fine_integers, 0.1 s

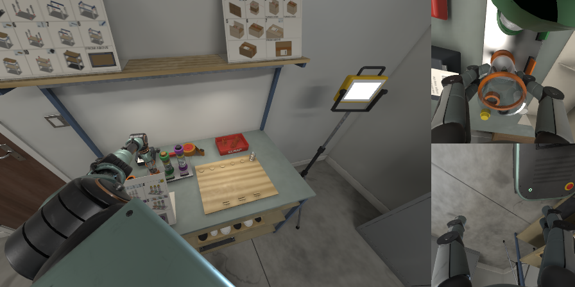R 74 -277 641, 14 -4 -99, 5 100 -4, 126, tips 0 -75 146, 12 74 147, -12 74 147. L 350 712 954, 0 0 -100, -48 -88 0, 42, tips 0 30 145, 12 -29 146, -12 -29 146. Base. Head 35 43. Camera 119 49 1699, 60 42 -69, 57 -82 0
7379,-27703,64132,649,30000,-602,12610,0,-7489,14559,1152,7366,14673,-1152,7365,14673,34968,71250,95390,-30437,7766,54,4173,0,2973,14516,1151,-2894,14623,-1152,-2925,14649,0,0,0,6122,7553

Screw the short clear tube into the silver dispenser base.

7375,-27681,64137,650,30002,-596,12610,0,-7487,14560,1152,7360,14675,-1151,7360,14675,34945,71307,95441,-27326,15501,50,2679,0,579,13719,1152,-1054,14125,-1151,-993,14145,-7,3,1,6101,7553
